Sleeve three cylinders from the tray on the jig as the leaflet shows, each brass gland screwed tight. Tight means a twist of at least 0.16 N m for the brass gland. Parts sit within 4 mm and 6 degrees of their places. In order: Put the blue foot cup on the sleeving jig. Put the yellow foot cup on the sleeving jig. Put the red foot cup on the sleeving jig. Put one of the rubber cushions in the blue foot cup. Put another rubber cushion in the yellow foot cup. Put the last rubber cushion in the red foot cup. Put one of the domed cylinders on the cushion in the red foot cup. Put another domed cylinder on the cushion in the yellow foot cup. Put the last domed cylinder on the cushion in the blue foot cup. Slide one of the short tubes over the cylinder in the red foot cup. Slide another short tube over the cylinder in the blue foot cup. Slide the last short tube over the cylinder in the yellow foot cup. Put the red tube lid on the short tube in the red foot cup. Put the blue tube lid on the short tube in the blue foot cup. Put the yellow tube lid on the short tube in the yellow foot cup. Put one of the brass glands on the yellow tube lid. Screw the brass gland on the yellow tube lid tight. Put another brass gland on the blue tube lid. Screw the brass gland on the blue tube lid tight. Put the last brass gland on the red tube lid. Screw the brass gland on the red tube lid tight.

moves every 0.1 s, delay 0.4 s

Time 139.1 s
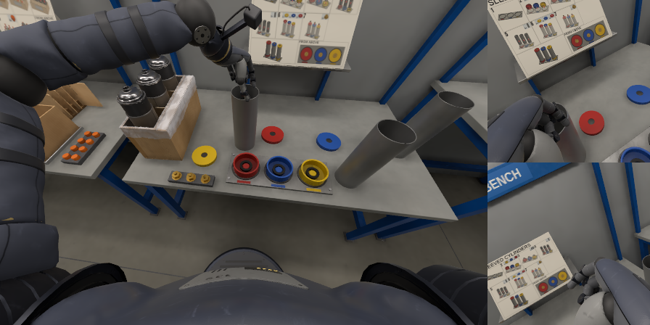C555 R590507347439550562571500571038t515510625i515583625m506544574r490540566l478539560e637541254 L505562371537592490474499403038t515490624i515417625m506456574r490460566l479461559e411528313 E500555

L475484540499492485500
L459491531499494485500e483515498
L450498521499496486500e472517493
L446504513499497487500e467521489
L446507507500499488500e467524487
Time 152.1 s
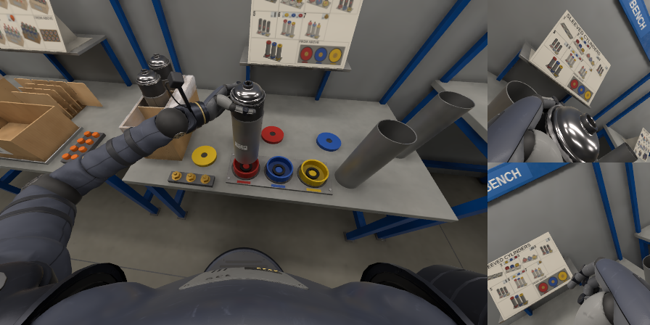C555 R590507347439550561571500571038t515510625i515583625m506544574r490540566l478539560e637540254 L505569356599511500500500400087t511502623i521400623m502400626r487397622l470393601e391585292 E500555

hold
hold
hold
L500496498
L500495497
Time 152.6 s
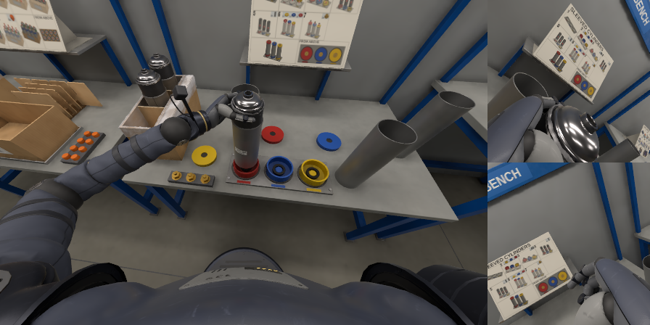C555 R590507347439550561571500571038t515510625i515583625m506544574r490540566l478539560e637540254 L505574355599510499499500400088t512502624i521399623m502399625r487397622l470393600e391587290 E500555

hold
Lt509451496i502532502l499500500
hold
hold
L499498498
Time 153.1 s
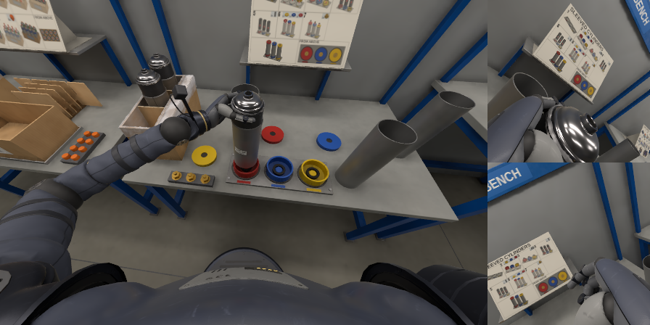C555 R590507347439550561571500571038t515510625i515583625m506544574r490540566l478539560e637540254 L505574355599510499499500400088t511502624i521399623m502399626r487397622l470393600e391587290 E500555

L500500497
L500501496
L500501496
L500502496
L500502496
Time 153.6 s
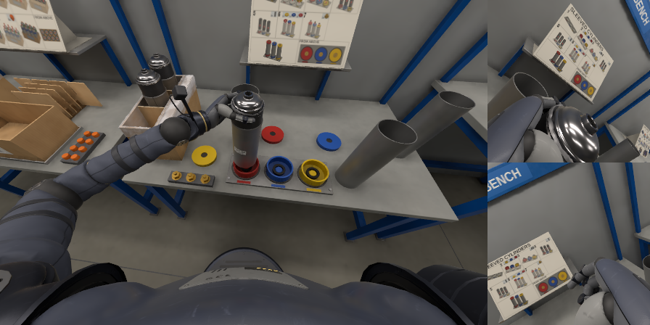C555 R590507347439550561571500571038t515510625i515583625m506544574r490540566l478539560e637540254 L505574355599510499499500400088t511503623i523400623m503399626r487397622l469393600e391588289 E500555

L500502497
L500502498t508450495r500504501l501501501
L500502498
L500502499
L500502500500500500500t506450495i500533502l501504503
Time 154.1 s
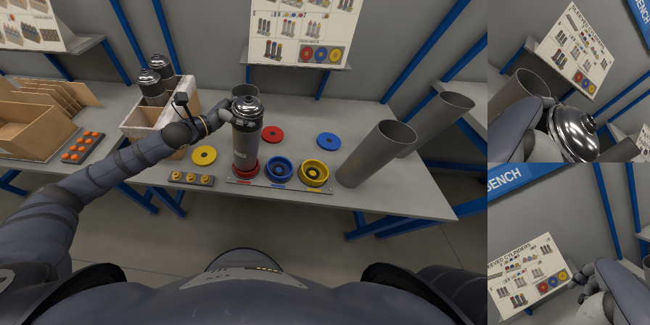C555 R590507347439550561571500571038t515510625i515583625m506544574r490540566l478539560e637540254 L505577354599510499499500400089t512503624i523399623m503399625r487396622l469393600e391590288 E500555

L499502500
L499501500499500500500
L498502501l502505503
L499502501499500500500
L499502501
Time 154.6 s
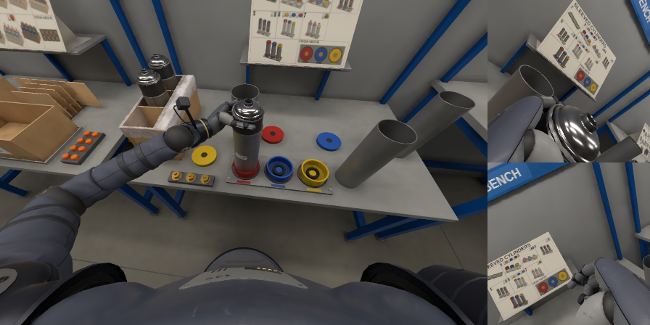C555 R590507347439550561571500571038t515510625i515583625m506544574r490540566l478539560e637540254 L505580354600510499499499400090t513503624i522398623m503399625r487396622l469391600e391591287 E500555

L499502500
L499502499499500501500t504450495
L500502499
L500501499500500500500
L500501499
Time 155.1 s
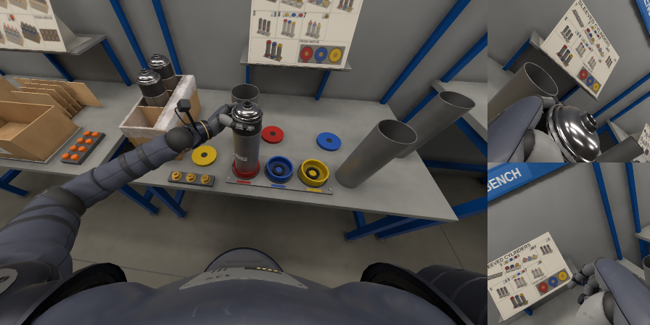C555 R590507347439550561571500571038t515510625i515583625m506544574r490540566l478539560e637540254 L505583355600509499499498400090t513503624i522398623m503399626r487396622l470392600e391591287 E500555

L500497499t502449495l502505503
hold
hold
hold
hold
